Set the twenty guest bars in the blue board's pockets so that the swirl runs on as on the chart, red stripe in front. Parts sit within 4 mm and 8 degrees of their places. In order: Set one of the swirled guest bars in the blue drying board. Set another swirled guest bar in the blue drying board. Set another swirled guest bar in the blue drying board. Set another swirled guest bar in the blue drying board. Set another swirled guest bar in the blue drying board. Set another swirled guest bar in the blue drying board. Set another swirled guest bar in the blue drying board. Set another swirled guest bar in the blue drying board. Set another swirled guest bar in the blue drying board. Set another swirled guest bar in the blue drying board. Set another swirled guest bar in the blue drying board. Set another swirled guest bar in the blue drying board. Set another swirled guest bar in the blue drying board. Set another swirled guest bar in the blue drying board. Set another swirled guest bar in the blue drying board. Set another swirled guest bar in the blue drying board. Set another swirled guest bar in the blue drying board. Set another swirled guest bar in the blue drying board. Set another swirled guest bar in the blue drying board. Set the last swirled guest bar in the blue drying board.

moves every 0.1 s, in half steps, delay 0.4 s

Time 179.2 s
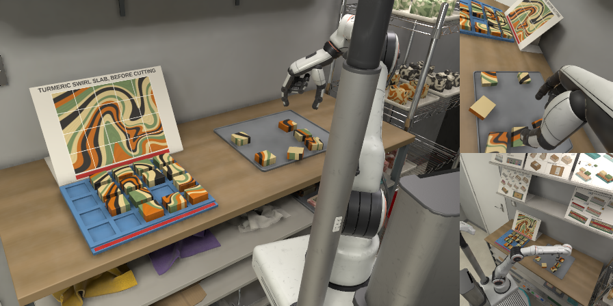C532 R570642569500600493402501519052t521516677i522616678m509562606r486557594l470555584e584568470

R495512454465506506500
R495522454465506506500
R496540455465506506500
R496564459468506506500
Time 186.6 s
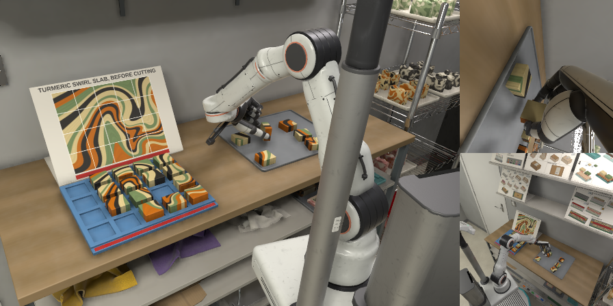C532 R537670567580557518478500597027t521535677i521603678m509564589r486561579l469560572e547566458

R506500499
hold
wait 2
R502506497
R502516497
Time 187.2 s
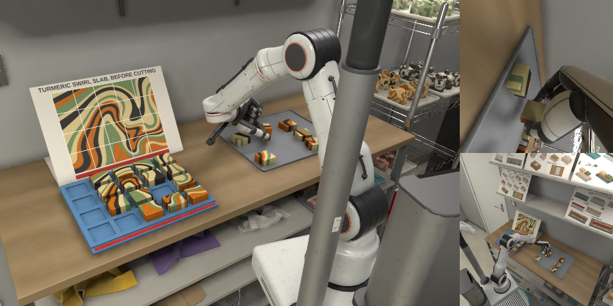C532 R538671567580557518478500597027t521535677i521603678m509564589r486561579l469560572e547566458

R501518498
R501512498
R501506498
R503504500t500510498i501490498
R503502500t500503500i501497500
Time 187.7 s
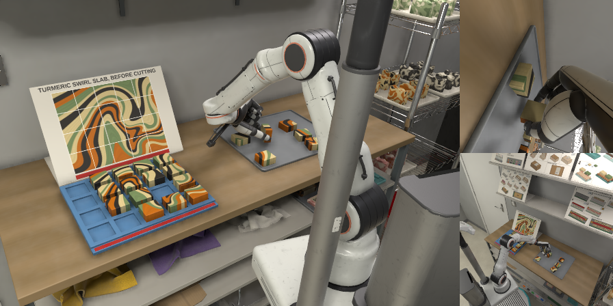C532 R538673567580557518478500597027t521535677i521603678m509564589r486561579l469560572e546567459

Rt500499500i500501500
Ri500502500
Rt501499500i500502500
Rt500498500i500502500
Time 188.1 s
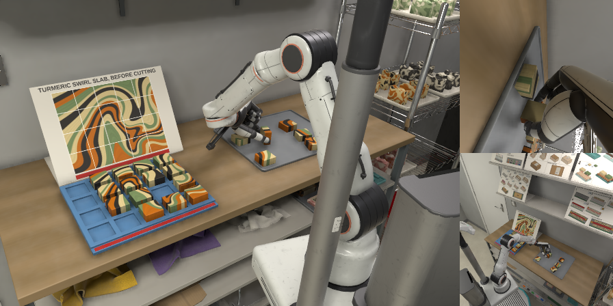C532 R538675567580557518477500597028t521534677i521602678m509564589r486561579l469560572e545567460

Rt500493500i500505500m500499502r500499502l500499502
Rt500492500m500499508r501496504
Ri500502500m500497510r500498508l500498505
Rm500499510r500499506l501497508
Rt500498500i500501500m500500507r500499504l501499505
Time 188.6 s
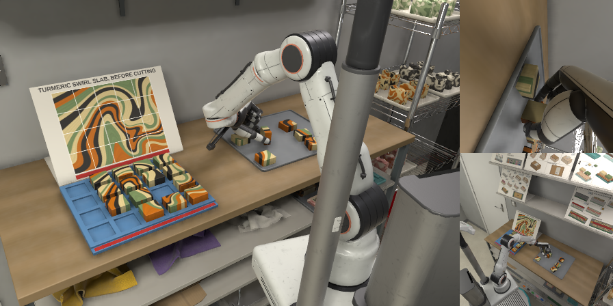C532 R538675567580557518478500597034t521530677i521607678m509564590r486560580l469560572e545567460

R504496498500500507500t500496500i500504500m500501505r500500503l500501504
R506492499496500515500r500500503l501500502
R506488499495500524500r500500503l500500502
R507488500494500531500m500500501r500500503l501499502
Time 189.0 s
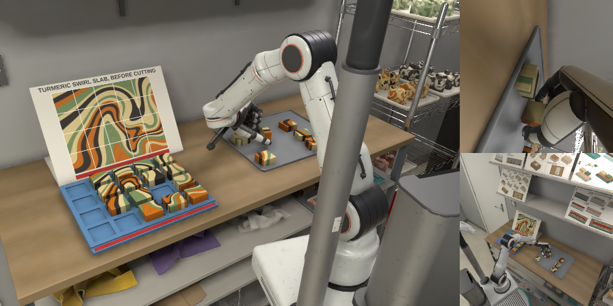C532 R538675567580557518478500597040t521524677i521609678m509561602r486557588l469556580e545567460

R508488499494500535500r500500503
R510488500491502538500
R510488500490502540500l501499501
R510488500491500538500
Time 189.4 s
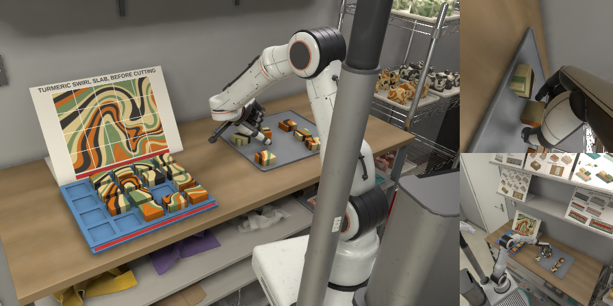C532 R538674567572567517477500597046t521521677i521613678m509562605r486557591l469557582e549565458

R511488498493500540500
R512490501493500540500
R512492501492500537500
R512494501492502534500
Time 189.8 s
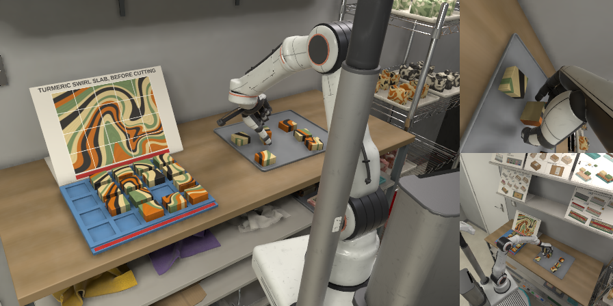C532 R539673567551585511478501598046t521520677i521613678m509562606r486557593l470556584e558560452

R510494500493502530500
R510496500494500528500
R509496502495500526500
R509498502495502524500
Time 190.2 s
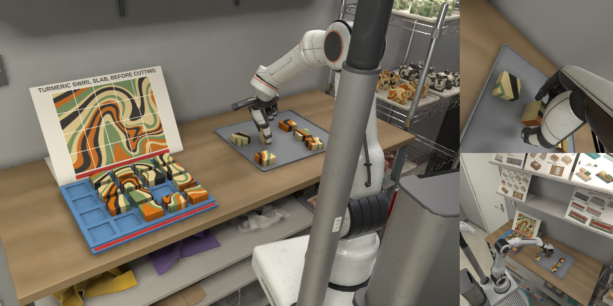C532 R539672567523597505478500597046t521520677i521613678m509562606r486557594l470555585e566557447

R508498499495502524500
R508500499495500524500
R510500500495500526500
R508502499494502528500
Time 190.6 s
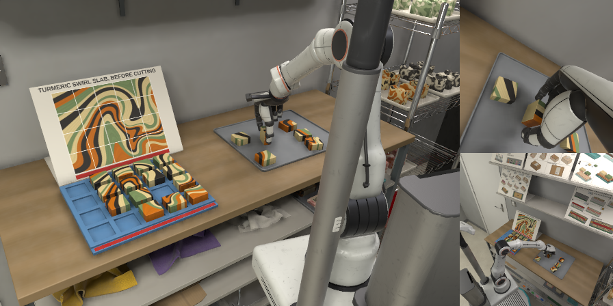C532 R540672567504600501478500597046t521520677i521613678m509562606r486557594l470555585e569557447

R508504499492502531500
R508504499491500536500
R509504502491500538500
R510506500492500541500
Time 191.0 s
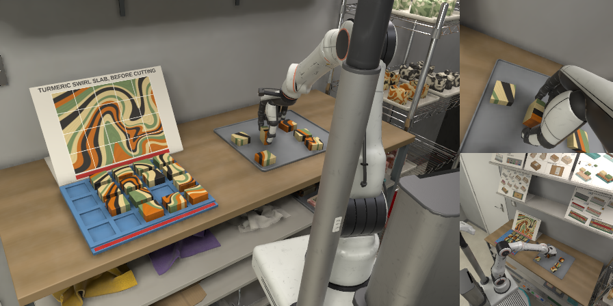C532 R541672567485599497478500598046t521520677i521613678m509562606r486557594l470555585e572557449

R510508500491500538500
R509506502492502534500
R506506499494502528500
R504504498496500519500
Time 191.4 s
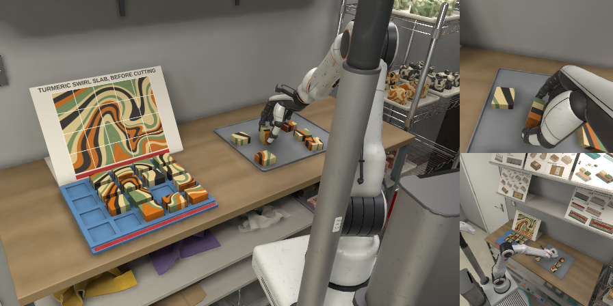C532 R541673567459591490477500597046t521520677i521613678m509562606r486557594l470555585e576560456

R502502497497500510500
R501500498499500504500
hold
hold
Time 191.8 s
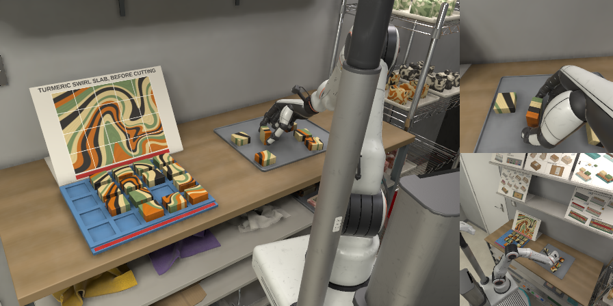C532 R541674568443581487478500597046t521520677i521613678m509562606r486557594l470555585e579562461

hold
hold
R500498497
R498498496
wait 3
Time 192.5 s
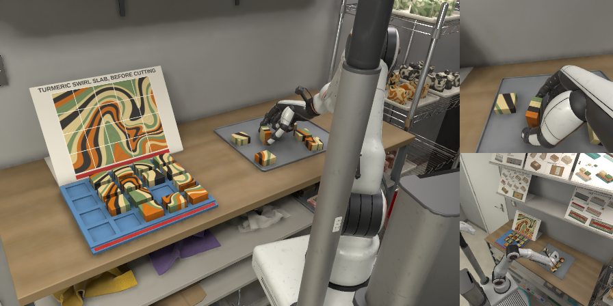C532 R541674568440579486478500597046t521520677i521613678m509562606r486557594l470555585e580564463

R506500502500498500500t500502500i500499500
R512500504t501506499i501495500m500500498r500500499l500500499
R509500504499498502500t500503500i500498500m499500500r499500500l500500501
Rt500505500i500495500m500500501l500500501
Rt500504500i500495500m500500501r500500501
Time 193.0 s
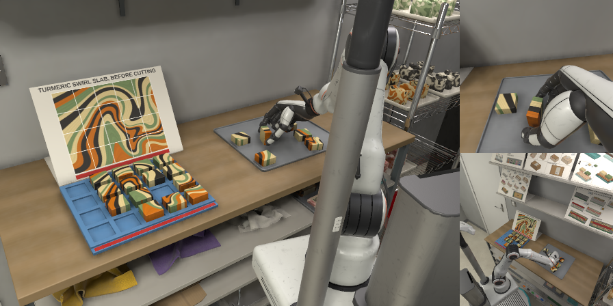C532 R541674568440579486477500597046t521520677i521613678m509562606r486557594l470555585e580564464

Rt500505500
Rt500504500i500495500
Rt500504500i500495500
Rt500504500i500495500
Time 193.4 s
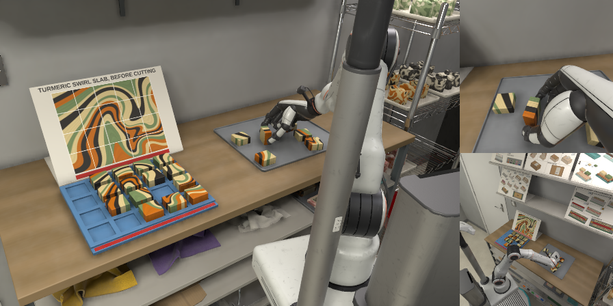C532 R543674569440579485476500597039t521525677i521609678m508562605r486557594l470555585e581564465

Rt500504500i499495500
Ri500497499r500500499l500500499
Rt501507498i501493498m500500496r500501496l500500497
Rt501512497i501488497m500499495r500500496l501500496
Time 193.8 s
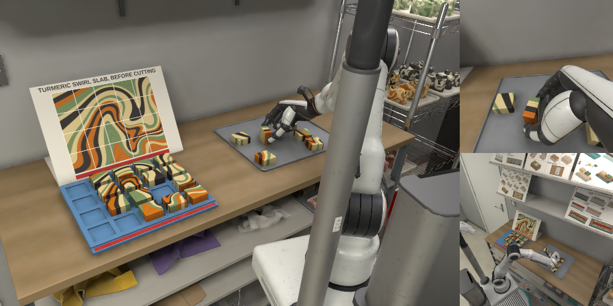C532 R543674568440579485476500597030t521531677i522602678m509562605r486557594l470555585e581564465

Rm500500495r500500496l501501496
Rm500500495r500500496l501501496
Rm500500496r500500496l501501496
Rm500500496r500501496l501501497
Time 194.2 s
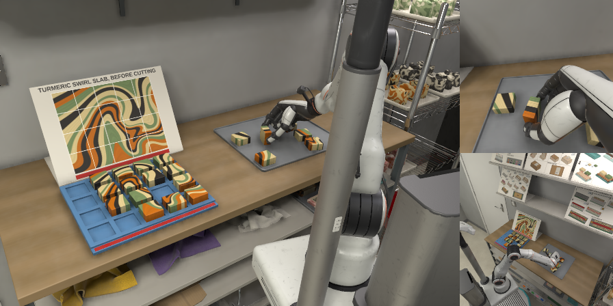C532 R543674568440579485476500597028t521532676i522601678m509562603r486557591l470556583e581564465

Rm500500496r500501496l500501497
Rm500500496r499501496l500501497
Rm500500496r499501496l500501497
R501496498501500498500
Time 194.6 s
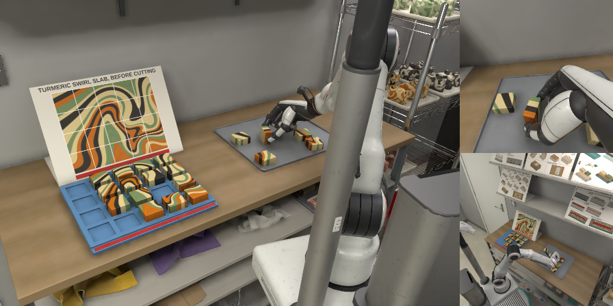C532 R543674568440579485476500597027t521532676i521601677m509561596r486557586l470557577e581564465

R500486497502500497500m500502498r500502498l500501498
R498476496502500494500
R496478495503502482500
R496484495506504472500t500511498i502488498m500501499r499502499
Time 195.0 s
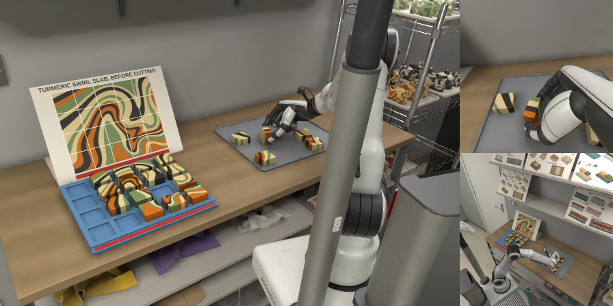C532 R543674568440579485476500597027t521532676i521601677m509562591r486558581l469558574e581564465

R495488494508506466500
R494488495509506464500
R494490495508504463500
R494492495508502463500
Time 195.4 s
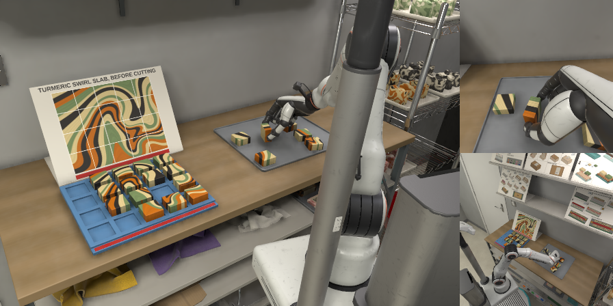C532 R543671568450586488478500598028t521532676i521601677m509564590r486560580l469559572e578561458

R492492497506502465500
R492494497506502469500
R492494497506502472500
R494496498505500474500
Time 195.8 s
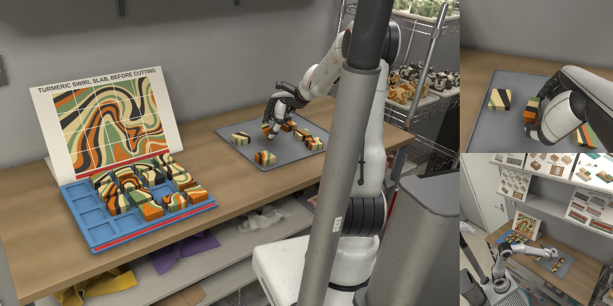C532 R543670568474596495482500598029t521532676i521601678m509564589r485561579l469559572e574557450

R494498498504500475500
R495500496504500475500
R494500495505500474500
R494500495503502472500
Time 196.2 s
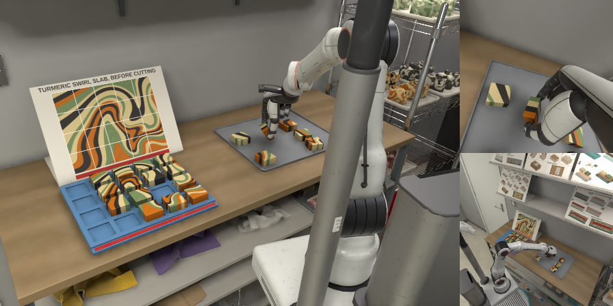C532 R542669567493600499484500599029t521532676i521601678m509564589r485561579l469559572e571557447

R494502495504502468500
R495504496505500466500
R495506496505498464500
R494506498506498462500
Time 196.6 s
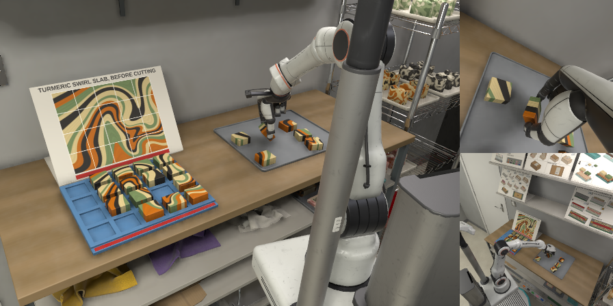C532 R542669567514599502485500599029t521532676i521601678m509564589r485561579l469559572e568557446

R492508497506500462500
R494508495506500462500
R496510495504498461500
R498512496504498461500
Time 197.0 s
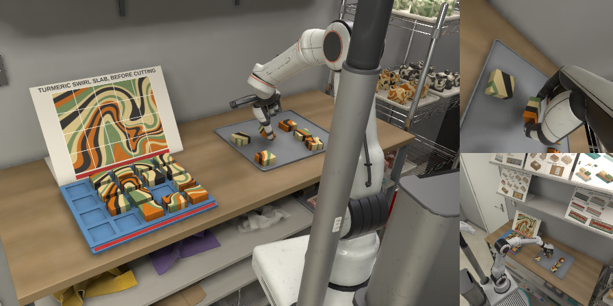C532 R542670567539592506485500599029t521532676i521601678m509564589r485561579l469559572e563558449

R498512496505498464500
R498512496505498466500
R498508496504498475500
R500504497502498484500
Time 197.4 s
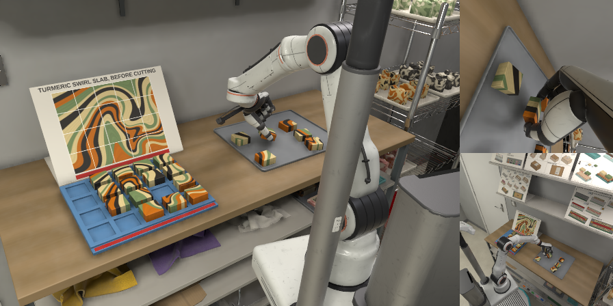C532 R542672567563577510484500599029t521532676i521601678m509564589r485561579l469559572e555562454

hold
hold
hold
R501500498
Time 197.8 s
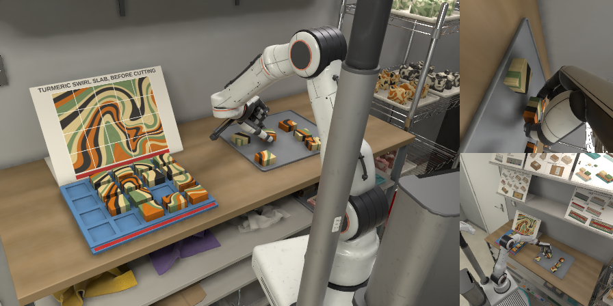C532 R542673567576563513483500599029t521532676i521601678m509564589r485561579l469559572e549565458

R504500498
R506500499
hold
hold
R502500497
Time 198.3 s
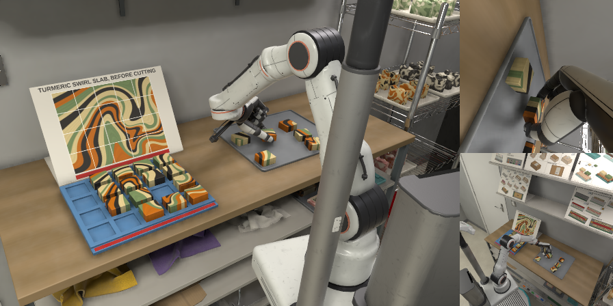C532 R542673567577563513483500599029t521532676i521601678m509564589r485561579l469559572e549565459

R502508497
R501516498
R501518498
R501512498
R501506498
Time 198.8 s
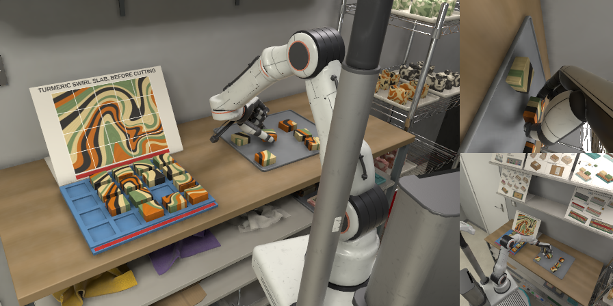C532 R542673567577563513483500599029t521532676i521601678m509564589r485561579l469559572e549565459

R501502498
hold
hold
Rt501509499i501492499
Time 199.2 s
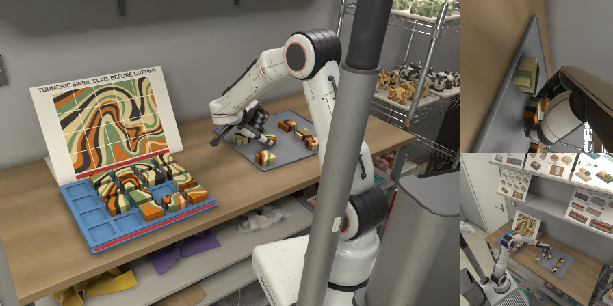C532 R542677567577563513483500599029t521532676i521601678m509564589r485561579l469559572e548567461

Rt500503500i500497500
Rt500499500i500501500
Rt500499500i500501500
Rt500498500i500502500
R504500498t500498500i500502500
Rt500495500i500505500m500499502r500499502l500499502
Rt501496500m500499508
Rt501497500i501504500m500499508r500497508l501497507
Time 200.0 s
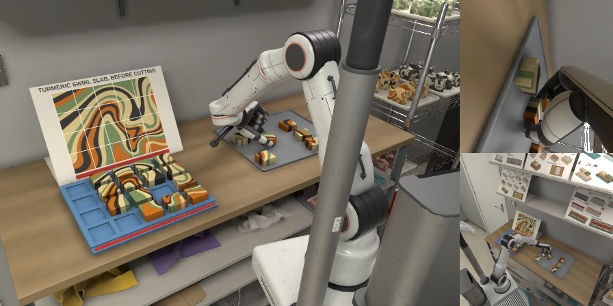C532 R542677567577563513483500599032t520530676i521603678m509564589r485561579l469559572e547567461

R501498498m500500509r500498505l501499504
R501496498t501498500i501503500m500499507l502497505
R501480498t500492500i500509500m500499506r501498505l501498504
R501464498t500491500i500511500m500499504
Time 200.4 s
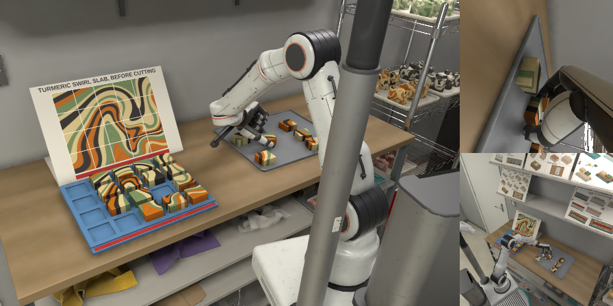C532 R542678567577563513483500599038t521526676i521607678m509563596r486559583l469557576e548567461

R503464500498500513500t500493500i500506500m500500502r500499504l501500503
R507476500495502526500r499500503
R512480501495502534500r499501502l500501502
R510482500494500538500r500501502
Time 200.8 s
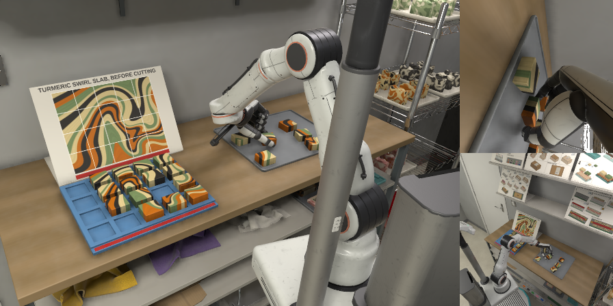C532 R542675567577563513483500599046t521521676i522614678m509562604r486557590l470554581e548566460

R510480497493498540500
R511480498494496538500
R511482498494492538500
R511486498492490537500
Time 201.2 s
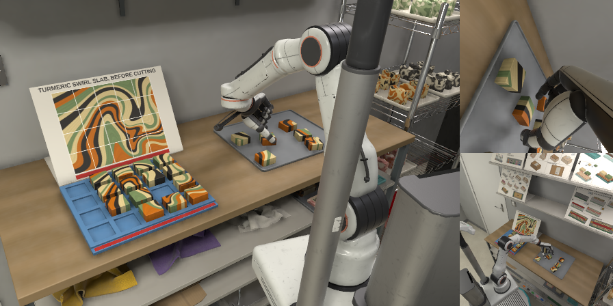C532 R543671567564577510483501599053t521516676i522618678m509562605r486557593l470555584e554562455

R510486500493490532500
R507490500495490526500
R507490500495488524500
R510492500494488521500
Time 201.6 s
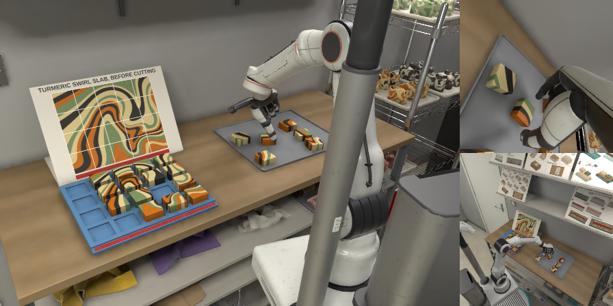C532 R543668567540591508478501598053t521516676i522618678m509562605r486557594l470555585e564557447

R509492502494488518500
R507496500495486516500
R507498500494484515500
R507498498493480512500
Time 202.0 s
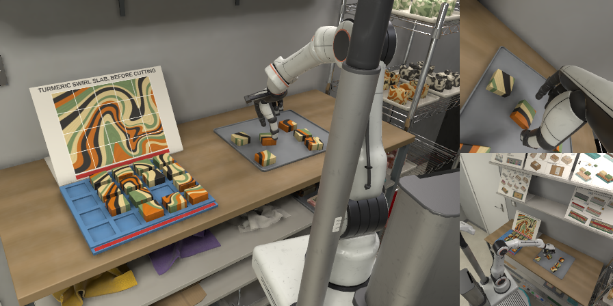C532 R544667567519598506468500595053t521516676i522618678m509562605r486557594l470555585e569556443

R506498499493476512500
R504500501493472512500
R503502500493468512500
R501502498494464511500
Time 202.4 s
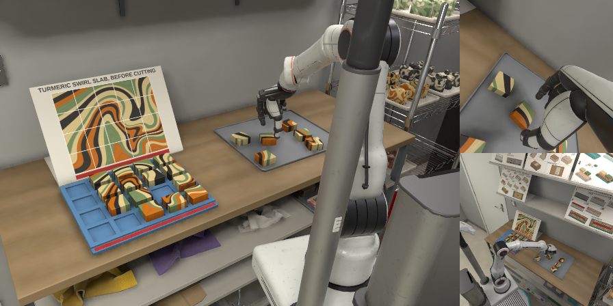C532 R544666567510599504458501591053t521516676i522618678m509562605r486557594l470555585e571556444

R501502498495464506500
R501502498498466503500
R502504497499466502500
R501504496499472502500
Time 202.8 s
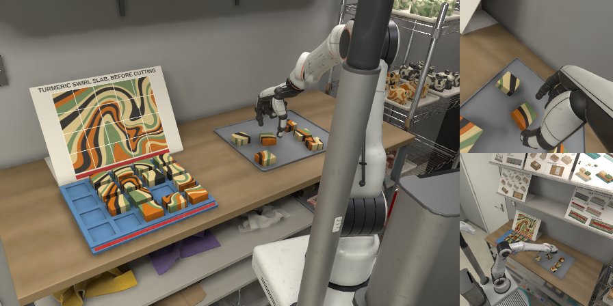C532 R544666567501600501439500579053t521516676i522618678m509562605r486557594l470555585e573557449

R500504497498482499500
R500502497498490499500
hold
hold
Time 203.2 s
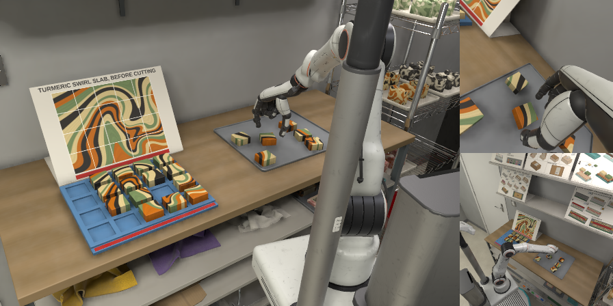C532 R544667567500600500419499559053t521516676i522618678m509562605r486557594l470555585e575560457

hold
R501498498
hold
R500496497
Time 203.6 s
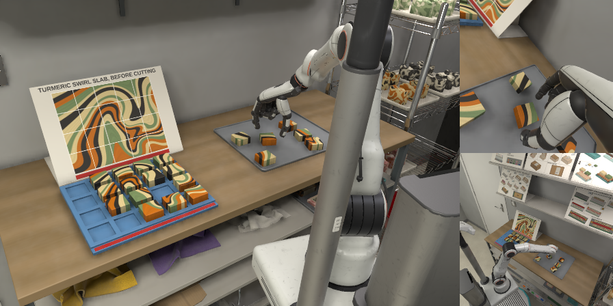C532 R544667567500600500416500555053t521516676i522618678m509562605r486557594l470555585e575561459

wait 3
R498516499500496500500
R494534498500492500500t500503500i500497500
R496538499t500505500i500495500
R498528499t500505500i500495500
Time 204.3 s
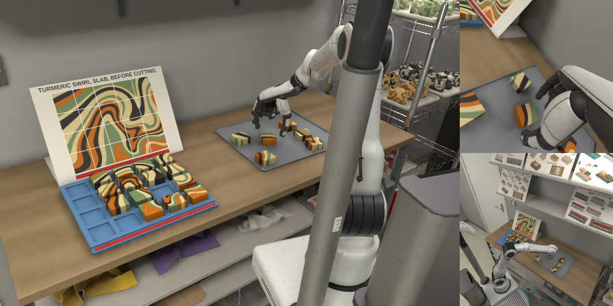C532 R544667567500600500417500555053t521516676i522618678m509562605r486557594l470555585e575561459

R500514497502500501500t500504500i500495500
R500506497t500504500i500495500
Rt500499500i500496500
Rt500502500i500498500r500500499
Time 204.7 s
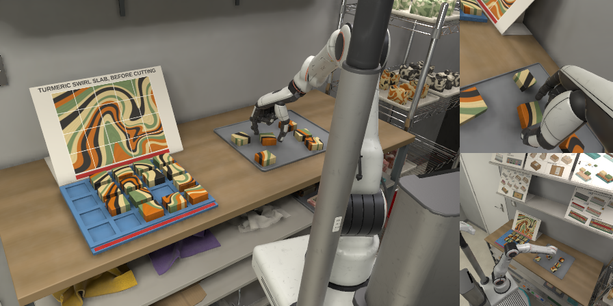C532 R543674567500600499415501552047t521519676i522614678m509562605r486557594l470555585e575563462

Rt500505500i500496500m500500496r500500496l501501497
Rl501501496
R501496498t500506500i500495500m500500495r500500496
R501480498m500500495r500500496l500501497
R500460497r500500496l500501497
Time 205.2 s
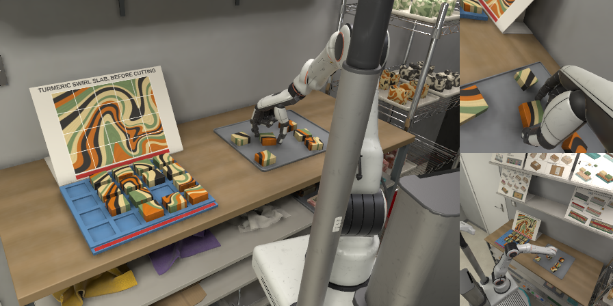C532 R543675567500600500415500552045t521520677i522610678m509562605r486557594l470555585e575563463

R486440482500506500500m500500496r500501496l500501497
R469434464500510500500
R452448441500516500500
R436468425500520500500i501494499m500501499r499502498l501500499
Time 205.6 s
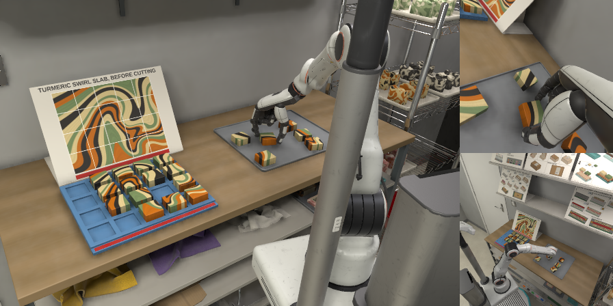C532 R543673567500600500415500552043t521522677i521610678m509562598r486557588l470557579e575562461

R430484417500522500500
R429492419500524500500
R430496417500524500500
R431496418500522500500
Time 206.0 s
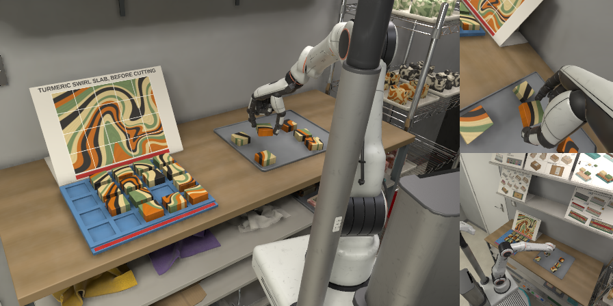C532 R537662560500600500419500559043t521522677i521610678m509562595r486558585l469558577e573557450

R437496428499520502500
R444498435499518502500
R449498442499516502500
R452498444499516502500
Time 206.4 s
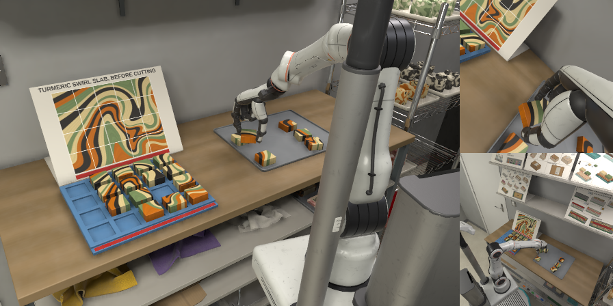C532 R519660540500600501433500574044t521521677i522610678m509563594r486559584l470558576e573553427

R452498444497516500500
R450498443497514500500
R450498443499516502500
R450500440497518500500
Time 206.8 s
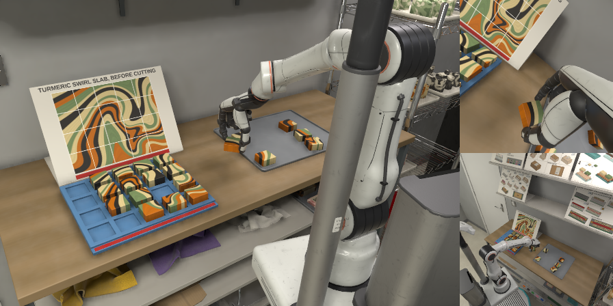C532 R508660528500600501442499582044t521521677i522610678m509563594r486559584l470558576e576553420

R444500435497518500500
R439498432499520502500
R435498426499522502500
R432500421497522500500
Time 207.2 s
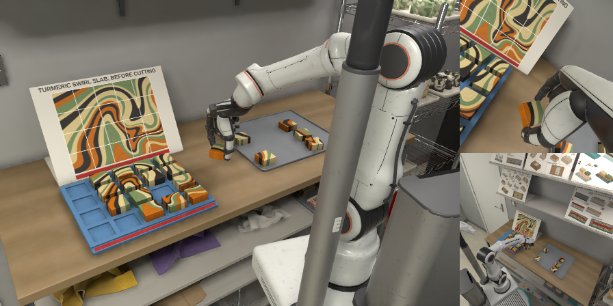C532 R496660514500600500454500589044t521521677i522610678m509563594r486559584l470558576e580553417

R428502419498522499500
R428500419498524499500
R428500419497524500500
R430502420496524499500
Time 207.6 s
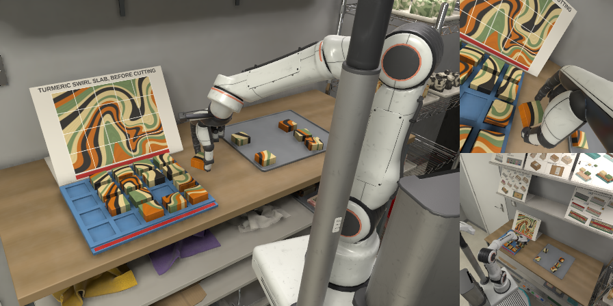C532 R482659498499600501469499595044t521521677i522610678m509563594r486559584l470558576e578553420

R432502421496522499500
R430502420496522499500
R430502420496524499500
R432504421497524500500
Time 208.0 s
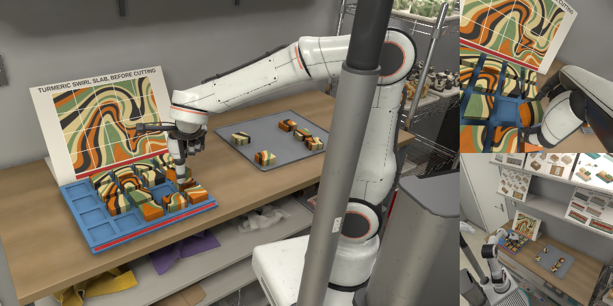C532 R466659480500600502487498599044t521521677i522610678m509563594r486559584l470558576e565554424

R435508426497522500500
R447514438496518499500
R462518457496512499500
R478518476496506502500
